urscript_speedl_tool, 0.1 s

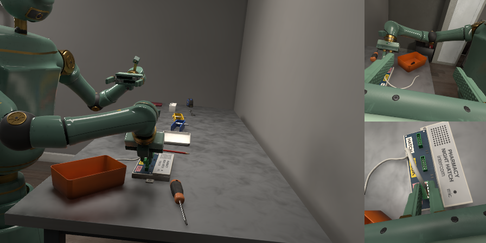R -85 328 901, 2 77 64, 100 0 -4, 14. L -230 124 1190, -12 7 -99, -99 1 12, 110. Camera 387, 2 22 98, 100 -9 0

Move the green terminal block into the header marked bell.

speedl(in_tool([-0.007, 0.004, 0.006, 0.00, 0.00, 0.00]), a=5) # right
rq_move(255) # right
speedl(in_tool([0.000, 0.000, 0.000, 0.00, 0.00, 0.00]), a=5) # left
rq_move(0) # left
